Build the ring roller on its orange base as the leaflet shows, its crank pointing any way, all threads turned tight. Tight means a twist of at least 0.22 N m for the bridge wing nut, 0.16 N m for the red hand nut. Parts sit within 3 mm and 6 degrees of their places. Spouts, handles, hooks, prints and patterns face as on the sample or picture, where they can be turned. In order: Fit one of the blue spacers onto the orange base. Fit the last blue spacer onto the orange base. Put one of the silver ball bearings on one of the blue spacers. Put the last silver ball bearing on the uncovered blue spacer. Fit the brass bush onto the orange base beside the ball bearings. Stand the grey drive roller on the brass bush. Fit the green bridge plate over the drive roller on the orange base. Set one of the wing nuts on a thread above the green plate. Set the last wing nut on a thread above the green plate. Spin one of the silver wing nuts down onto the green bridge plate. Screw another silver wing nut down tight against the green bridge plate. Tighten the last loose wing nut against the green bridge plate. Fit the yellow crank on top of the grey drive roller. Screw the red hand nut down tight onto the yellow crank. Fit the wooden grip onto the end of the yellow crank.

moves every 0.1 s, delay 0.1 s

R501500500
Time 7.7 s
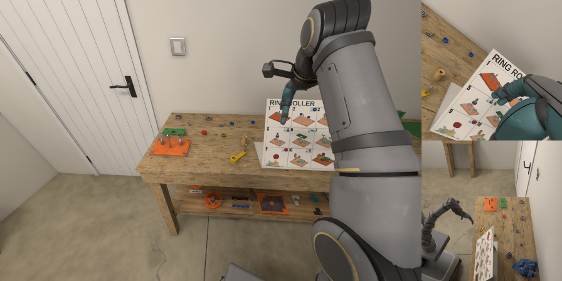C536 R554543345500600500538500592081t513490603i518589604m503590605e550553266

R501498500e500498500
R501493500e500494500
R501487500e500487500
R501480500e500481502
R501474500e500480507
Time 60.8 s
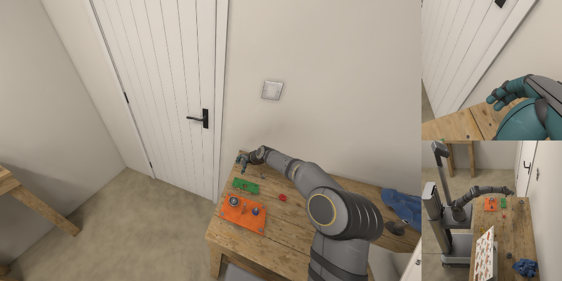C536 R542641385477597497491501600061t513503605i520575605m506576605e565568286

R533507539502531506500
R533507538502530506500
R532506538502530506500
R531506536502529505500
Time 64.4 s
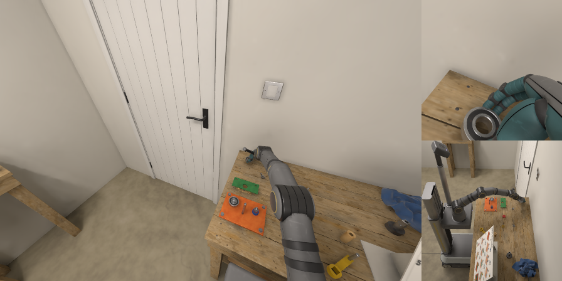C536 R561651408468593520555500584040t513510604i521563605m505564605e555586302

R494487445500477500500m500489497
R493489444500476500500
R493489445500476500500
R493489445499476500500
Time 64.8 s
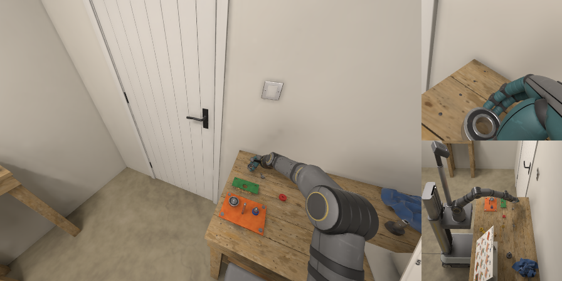C536 R559647388464593511529500596040t513511604i520563605m505564605e567570288

R494489445499477500500
R494489445499477501500
R494490445500477501500
R494491448500477501500
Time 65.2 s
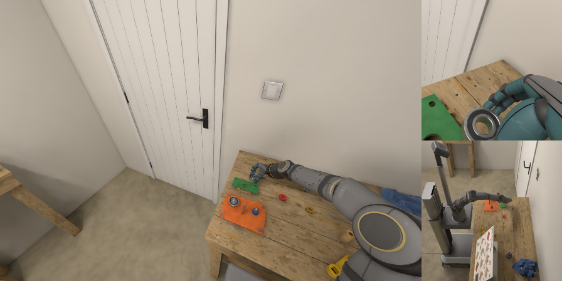C536 R557643367463593500501500600040t513511604i520563605m505564605e578564274

R495492453500479501500
R496493464499484501500
R497495475499489500500
R499497487499494500500
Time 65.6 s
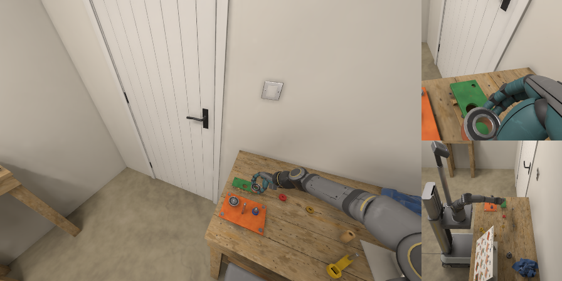C536 R555640351464593492477500597040t513511604i520563605m505564605e584561262

R500498494
hold
hold
hold
Rt503522496 B499500500
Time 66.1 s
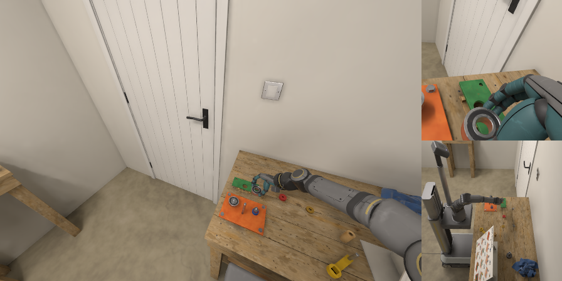C536 R554640349464593490474500596040t513511604i520563605m505564605e584561260

B490498500
B476495500
B463493500
B459492500
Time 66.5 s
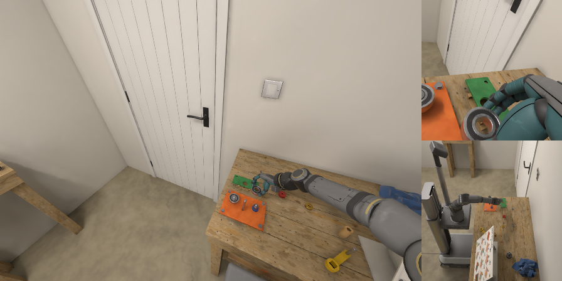C536 R554640348464593490474501596040t514510604i519563605m505563605e584561261

B467494500
B482497500
hold
Rt500522496m500490497
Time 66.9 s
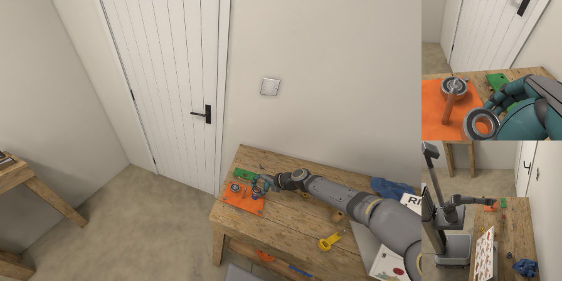C536 R555640349464593490474500597040t514510604i519563605m505563605e584561261

hold
hold
hold
hold
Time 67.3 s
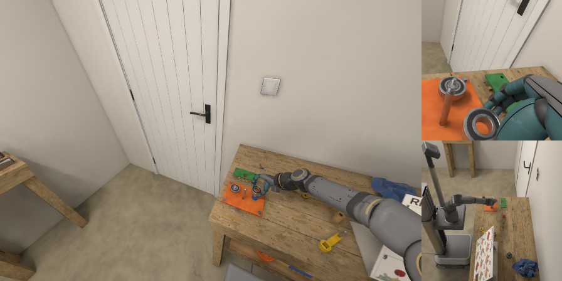C536 R554640349464593490474500597040t513510604i519563605m506563605e584561260

R502506500
R503511500
R503514499
R501511500
R500507500
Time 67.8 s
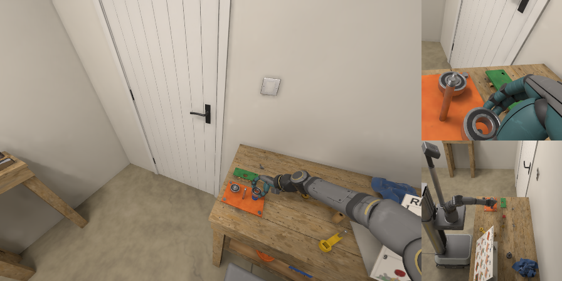C536 R555643349464593490474500597040t513510604i519563605m506563605e586562261

hold
R501500500
hold
hold
R501500500
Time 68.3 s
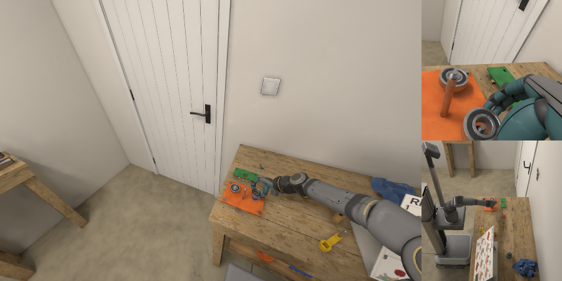C536 R555645349464593490474500597040t513510604i519563605m506563605e587563262

R501502500
R501504500
R500505500
R500505500
R500506500
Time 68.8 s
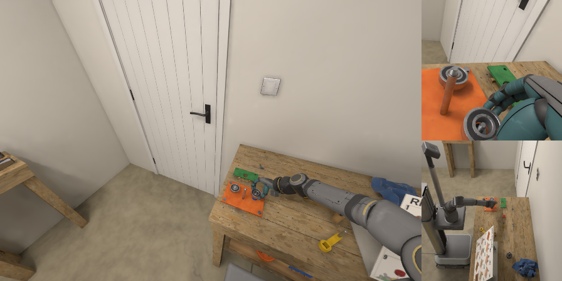C536 R555646349464593490474500597040t513510604i519563605m506563605e587564262

R500506500
R500506500
R501506499t501519497i499491498m500491498
R501505499t500508499i500496499m500496499
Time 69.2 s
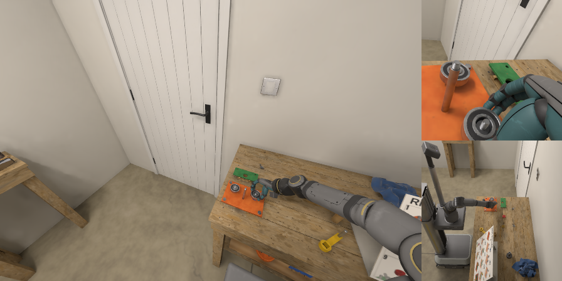C536 R555649349464593490474500596040t513510604i519563605m506563605e588565263

Rt500499500i500501500m500501500
Rt500499500i500501500m500501500
Rt500499500i500502500m500502500
Rt500498500i500502500m500502500
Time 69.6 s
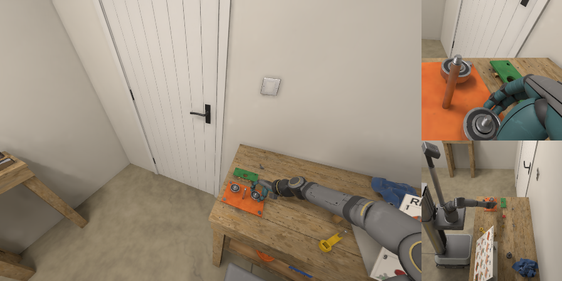C536 R555650348464593490474500597044t513508604i520564605m506565605e589565263

Rt500496500i500505500m500505500
Rt500495500i500508500m500507500
Rt500498500m500506500
hold
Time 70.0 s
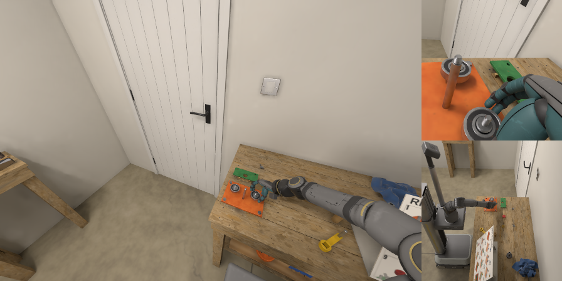C536 R555650348464593490474500597052t513505604i520570605m506570605e589565263

hold
hold
R504489500500501499500
R510479501500504498500t500504500i500497500m499497500
R525479501501510496500t500506500i500495500m499495500
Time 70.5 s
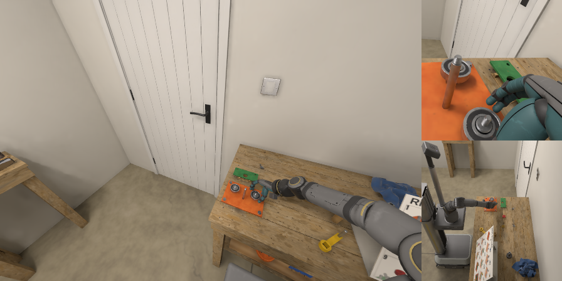C536 R555649348464593490474500597056t513504604i520573605m506573605e588565263

R540488501501515494500t500502500i500499500m500498500
R551496501501519492500t500506500i500497500m500497500
R554500501501520491500t500502500
R554502502500520490500t500505500i500497500m500497500
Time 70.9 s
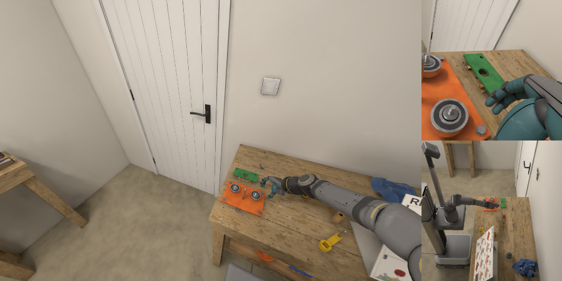C536 R568644349470595496490501600048t513509604i520570605m505570605e583560258

R554503502500520490500t500512499i500494500m500494499
R554503502499520490500t499500500i500499500m501500500
R554503502498521490500t500496500i500501500m500502500
R554502503497521490500t500494500
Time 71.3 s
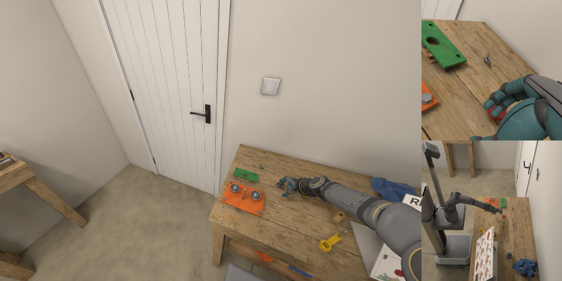C536 R588645350481598503516500599036t513517604i520565605m505565605e579558259

R553502503497520491500
R551502503497519491500t500499500
R546503502497518492500
R536502502497514493500
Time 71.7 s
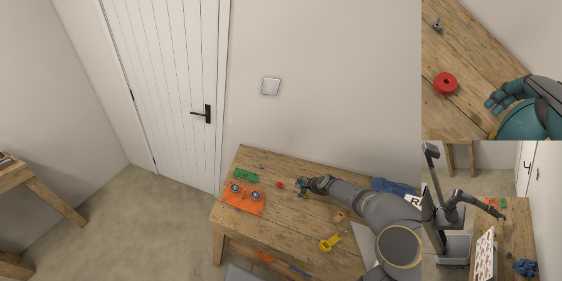C536 R608646351493600503541500591044t513511604i520567605m505568605e575558265

R526501501498510495500
R514501501
R506501500499502499500
R501500500
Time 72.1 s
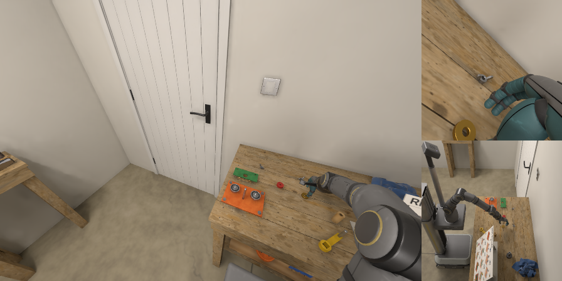C536 R619647352500600500553500585044t513511604i520567605m505568605e573559271

hold
hold
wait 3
R500501500
hold
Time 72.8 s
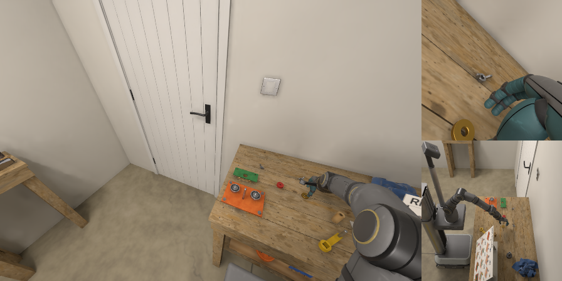C536 R619647352500600500554500584044t513511604i520567605m505568605e572560271

hold
hold
R500509501
R500518501
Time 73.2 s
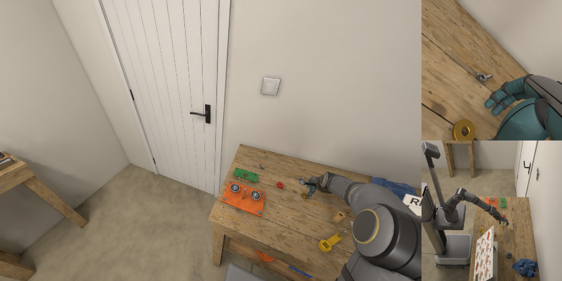C536 R619647352500600500554500584044t513511604i520567605m505568605e572560271

R500523501
R500521501t500503500i500497500m500497500
R500516500t500505500i500495500m500495500
R500511500t500505500i500495500m500495500
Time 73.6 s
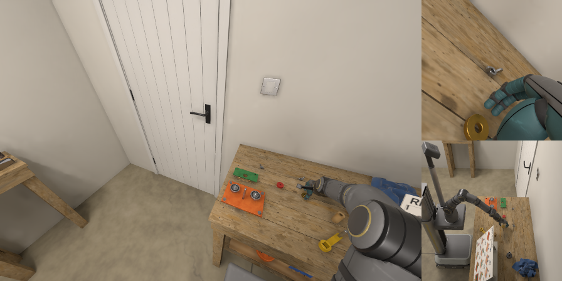C536 R619655352500600500554500584042t513512604i520566605m505566605e574562274

Rt500505500i500495500m500495500
Rt500504500i500495500m500495500
Rt500504500i500495500m500495500
Rt500504500i500495500m500495500
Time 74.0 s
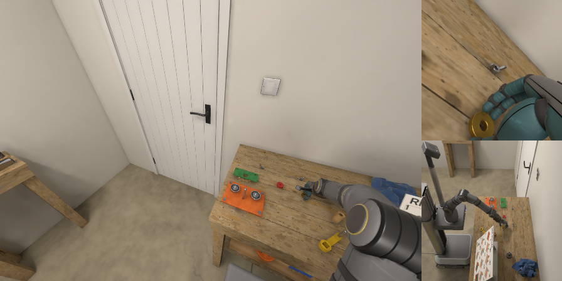C536 R619656353500600500554500584032t513516605i520560605m505560605e575563276

Rt500505500i500495500m500495500
Rt500505500i500495500m500495500
Rt500502500i500499500m500499500
Rt501508499i500498499m500498499
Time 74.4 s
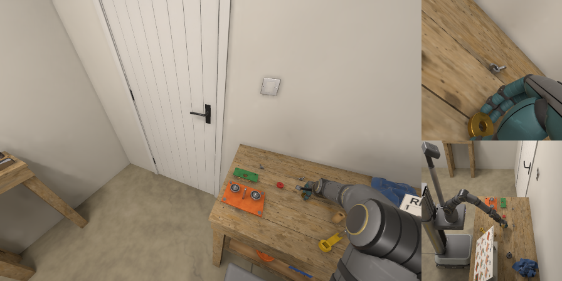C536 R619656353500600500554500584027t513516605i520556606m505556606e575563275

Rt501513497i499495498m500496498
Rt501516496i499494498m500494497
hold
Rt501516497i499493499m500494498
hold
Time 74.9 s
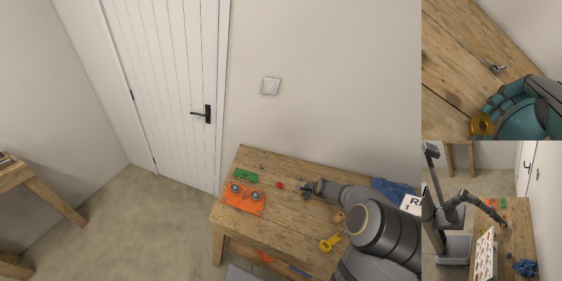C536 R619656353500600500554500584025t513518604i520556605m505556605e575563276

R500500500
R496491500
R490481500
R474474499t501512497
R459474498t501510497i499494498m500495498
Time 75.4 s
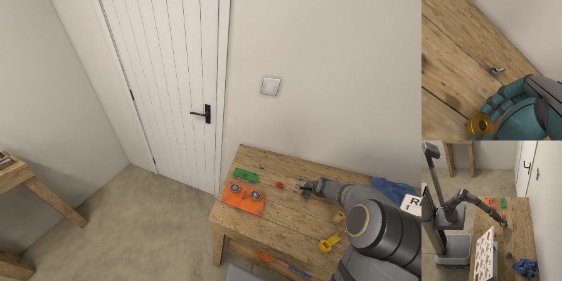C536 R617654352500600500554500584025t513519605i520556606m506556605e573561274

R447478497
R444480497t501511498
R443482497
R443482497
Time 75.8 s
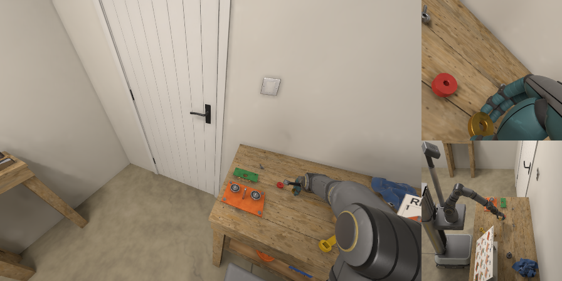C536 R600645351500600500554500584026t513518604i520556605m506556605e560555269

R442482497
R442482497
R442483497
R443483497
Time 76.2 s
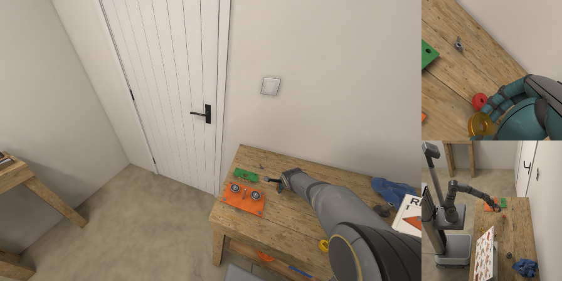C536 R579639350500600500554500584026t513518605i520556605m506556605e552551261

R443482497
R443483497
R445488497t501513498m499495499
R450493498t501511498m499496499
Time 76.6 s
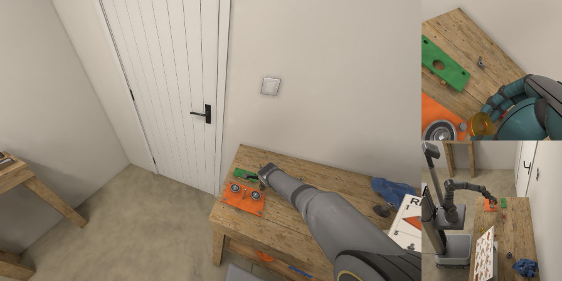C536 R558632348500600500554500584026t513518605i520556605m506556605e549550255

R462499498
R474503499
R486503499
R495501500
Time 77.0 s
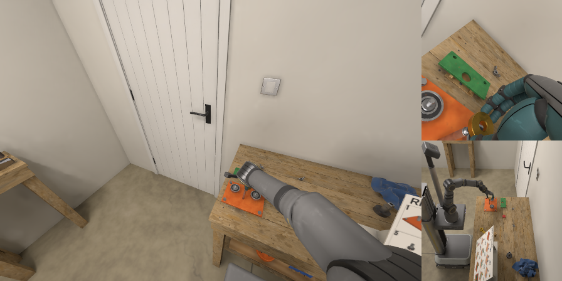C536 R542631348500600500554500584026t513518605i520556605m505556605e547550255

hold
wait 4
R502499500
hold
hold
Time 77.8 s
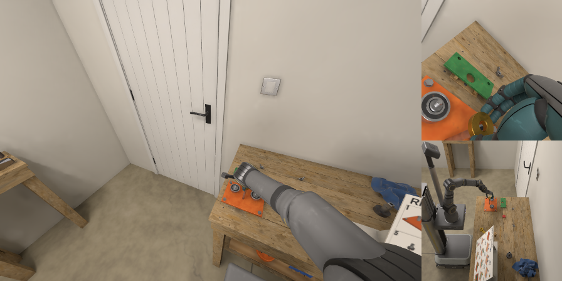C536 R541631347500600500554500584026t513518605i520556605m505556605e547550255

hold
R501500500
R502501500
R502502499
R502504499
R501505499
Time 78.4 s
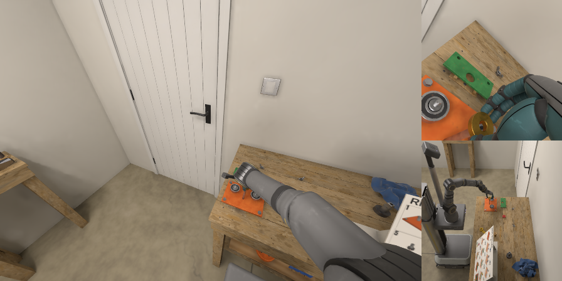C536 R541632347500600500554500584026t513518605i520556605m505556605e547550255

R501506500
R501506500
R501507500
R501507500
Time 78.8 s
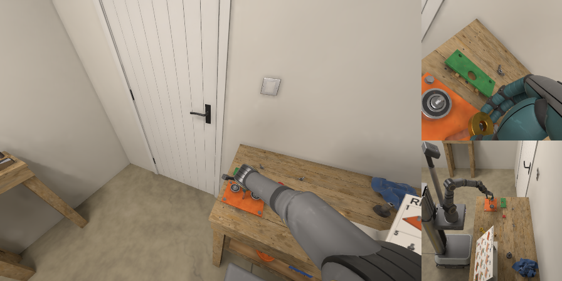C536 R541634347500600500554500584026t513518605i520556605m505556605e547550256

R501505500
hold
hold
R501500500
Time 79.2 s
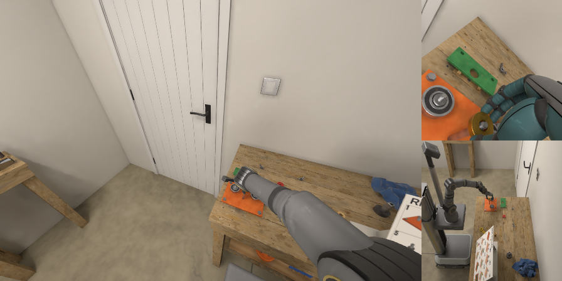C536 R541636347500600500554500584026t513518605i520556605m505556605e546551257

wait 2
R501509500
R501519500
R501527500
R501528500
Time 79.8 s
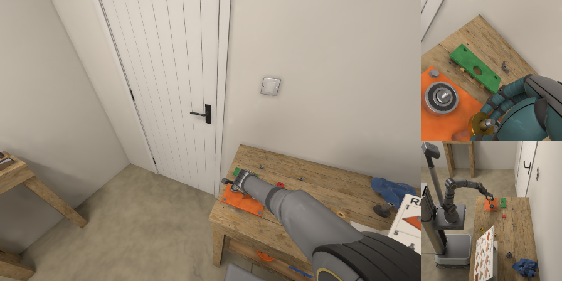C536 R541640347500600500554500584026t513518605i520556605m505556605e546551259

R501526500
R501524500
R501520500
R501515500t500508498i500496499m500496499
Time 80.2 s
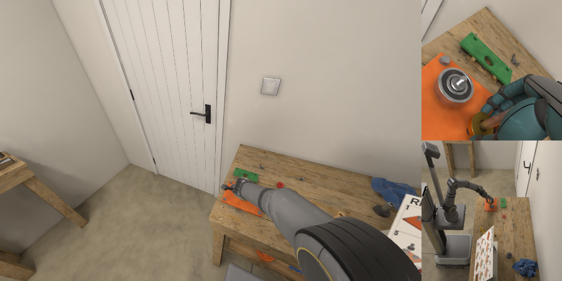C536 R541650347500600500554500584026t513518605i520556605m505556605e543553264

R501508500t500503500i500499500m500499500
Rt500499500i500501500m500501500
Rt500499500i500501500m500501500
R500500500t500499500i500502500m500502500
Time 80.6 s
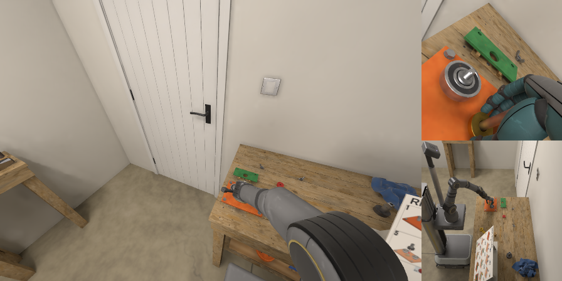C536 R541653347500600500554500584028t512516605i520557606m505557606e542554266

Rt500498500i500503500m500503500
Rt500495500i500507500m500507500
R501500500i500508500m500508500
hold
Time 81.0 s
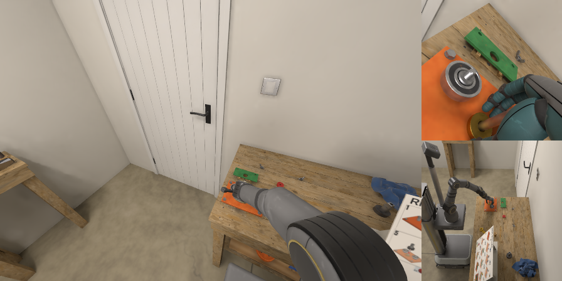C536 R541653347500600500554500584037t512513605i520562606m505562606e542554266

Rt500499500
hold
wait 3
R501486500
R502471500500501500500t500501500m500499500
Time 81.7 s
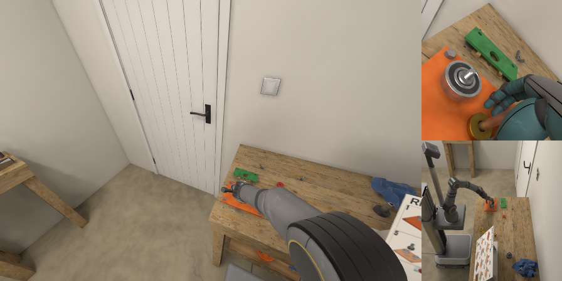C536 R541653347500600500554500584043t512511605i520567605m505566606e542554266

R508454499501503501500t501506499i500497499m500497499
R516448498501506502500t500502500i500498500m500499500
R531455495502511503500t500504500i500498500m500498500
R544468494503516504500t500499500m501500500
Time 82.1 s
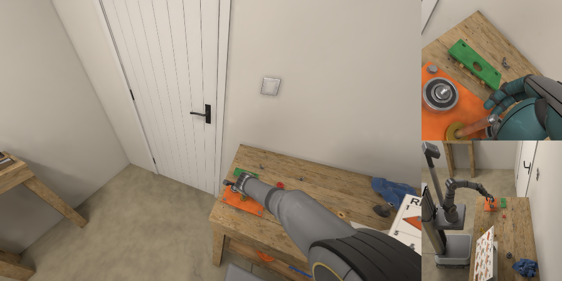C536 R544639347499600501556500583037t513515604i520565605m505564605e546551258

R554485492504520504500
R559495491505522505500m500501500
R560501491505522504500
R561502491506522504500
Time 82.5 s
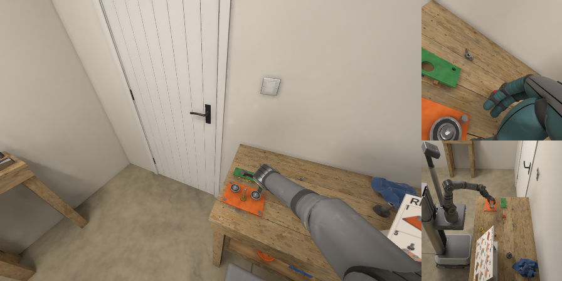C536 R561631345494600506574500567038t513514604i520564605m506564605e550550252

R560503491506522503500
R560503491506523503500
R560503491506522503500
R560502491507522502500
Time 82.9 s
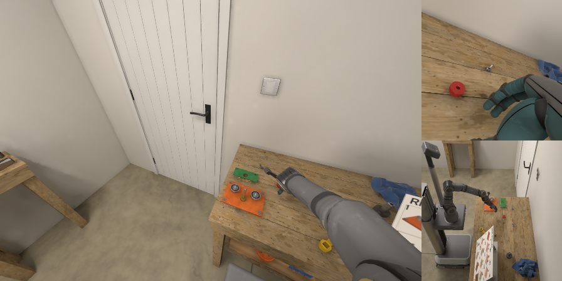C536 R583632342492598516590500544038t513514604i520564605m505565605e552550252

R559502491507522501500
R559503491507523501500
R559503491507523501500
R559503491507522500500
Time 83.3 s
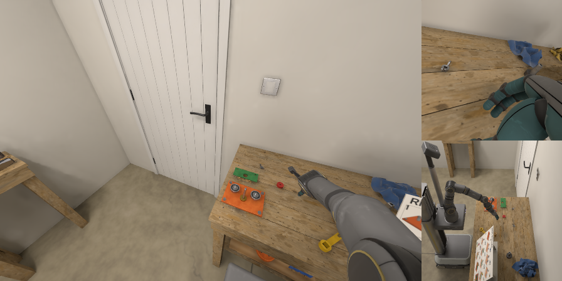C536 R605633339496596526599500517038t513514604i520564605m505565605e554551257

R559502491507522499500
R559502491507522499500i500501500
R559502491507522499500
R558503491507522498500
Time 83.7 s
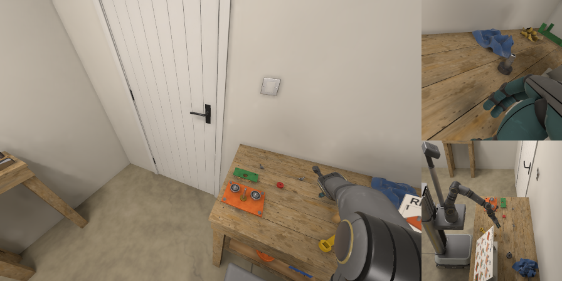C536 R627634336504594534599500488038t513514604i520564605m505565605e557553266

R558503491507522497500
R558503492507523497500
R558502492507522496500
R558502492506522496500
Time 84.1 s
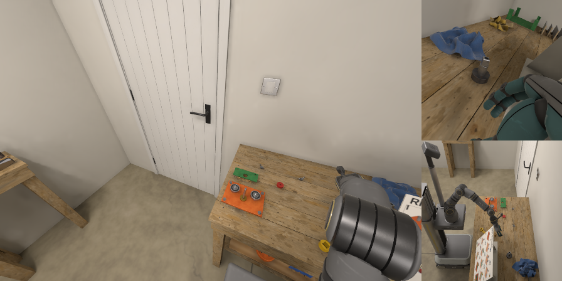C536 R649635333517590540592500461039t513514604i520565605m505565605e563560276

R558503492506522495500
R557503492506522495500
R554503492505521495500
R550502493504520495500
